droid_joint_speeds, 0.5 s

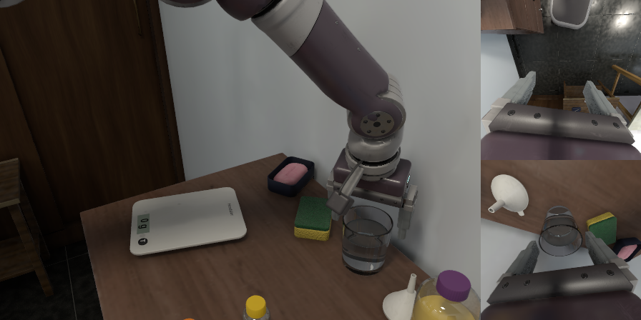R joints 95 65 19 55 -157 -34 110, 58 -739 87, 20 -18 -96, 68 73 1, 91. L joints -32 36 -7 107 0 44 32, 412 -33 290, 0 0 -100, 0 100 0, 94. Torso joints 877. Camera -402 -450 509, 84 -17 -51, -23 -97 -6

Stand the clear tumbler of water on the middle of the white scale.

[-0.01, 0.18, -0.02, -0.11, 0.00, 0.05, 0.01, 0.03, 0.00, 0.00, 0.00, 0.00, 0.00, 0.00, 0.00, 0.00, 0.000]
